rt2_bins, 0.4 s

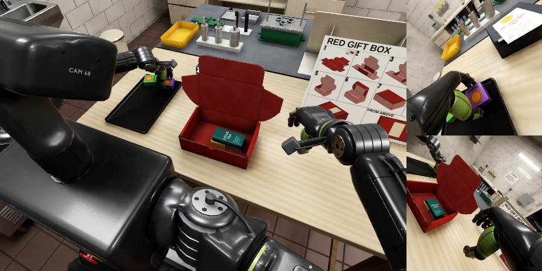R 371 -325 1064, 23 11 -97, 85 47 26, 61, tips 15 9 124, 21 85 125, 4 85 125, -13 85 121, -28 87 109. L 640 260 877, 2 1 -100, -98 -21 -2, 52, tips 16 -17 124, 24 -86 125, 7 -83 125, -10 -41 58, -21 -41 52. Base. Camera -70 -291 1549, 56 30 -77, 42 -91 -5

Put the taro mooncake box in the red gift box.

0 128 128 128 128 128 128 94 128 128 128 128 128 128 128 128 128 128 128 128 128 128 128 128 128 158 128 128 128 159 128 126 128 128 125 128 128 128 128 127 127 128 128 128 128 128 128 128
